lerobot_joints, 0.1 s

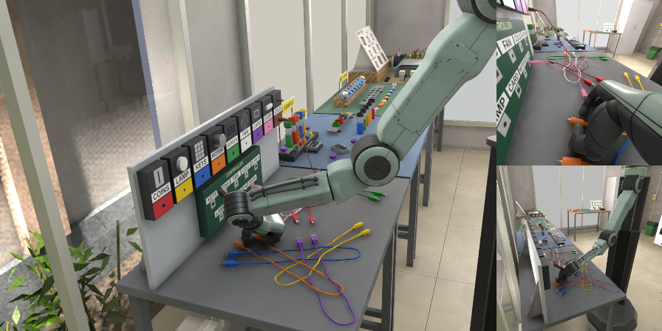R joints 25 27 50 -42 -94 158, 486 -381 849, 12 -49 -86, -98 -21 -2, 10, tips 22 36 129, 24 77 131, 8 52 89, -13 49 80. Torso joints 781. Base. Camera 831 767 1550, -26 -89 -36, -95 31 -8
{"j1.pos": 24.6, "j2.pos": 27.5, "j3.pos": 49.6, "j4.pos": -42.5, "j5.pos": -94.0, "j6.pos": 157.6, "grip.pos": 9, "thumb_x.pos": 22.2, "thumb_y.pos": 35.6, "thumb_z.pos": 129.1, "index_x.pos": 23.8, "index_y.pos": 77.1, "index_z.pos": 130.7, "middle_x.pos": 8.2, "middle_y.pos": 52.5, "middle_z.pos": 89.3, "ring_x.pos": -13.5, "ring_y.pos": 48.5, "ring_z.pos": 79.7, "t1.pos": 781.0, "forward.pos": 0.0, "left.pos": 0.0, "turn_left.pos": 0.0}

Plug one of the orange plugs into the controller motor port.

{"j1.pos": 24.6, "j2.pos": 29.2, "j3.pos": 45.8, "j4.pos": -42.5, "j5.pos": -94.3, "j6.pos": 159.5, "grip.pos": 9, "thumb_x.pos": 22.2, "thumb_y.pos": 35.3, "thumb_z.pos": 129.1, "index_x.pos": 23.8, "index_y.pos": 77.2, "index_z.pos": 130.8, "middle_x.pos": 8.2, "middle_y.pos": 52.4, "middle_z.pos": 89.2, "ring_x.pos": -13.5, "ring_y.pos": 48.6, "ring_z.pos": 79.4, "t1.pos": 781.0, "forward.pos": 0.1, "left.pos": 0.0, "turn_left.pos": 0.0}
